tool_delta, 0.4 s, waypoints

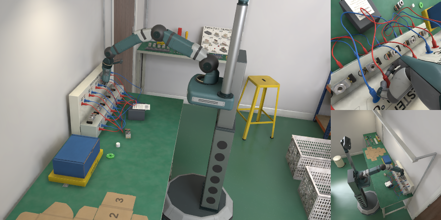R -345 838 1922, -26 71 65, -5 66 -75, 8, tips 19 30 106, 19 61 108, 7 45 62. Base. Camera 1824, 4 47 88, 100 -8 0

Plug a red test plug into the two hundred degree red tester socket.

R508500498500500502501t499501500i499503500m500498507 B500500500
